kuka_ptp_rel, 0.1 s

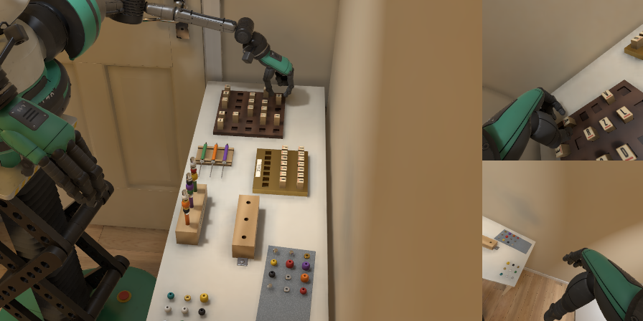R joints 99 79 -45 121 -88 104 -140, 368 -307 479, -1 0 -100, 100 0 -1, 96, tips 15 -12 123, 21 106 124, 4 106 125, -13 107 122, -28 104 102. L joints -6 69 2 79 69 -41 3, 456 590 51, 0 0 -100, -98 -22 0, 14, tips 15 -26 124, 15 -68 125, 6 -43 74, -10 -40 66, -21 -39 60. Torso joints 304. Base. Camera 795 -789 1036, -24 71 -66, 95 31 0

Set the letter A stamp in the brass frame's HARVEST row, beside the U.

L: PTP_REL {A1 0.27, A2 -0.19, A3 -0.26, A4 -0.19, A5 -0.11, A6 0.07, A7 -0.10}
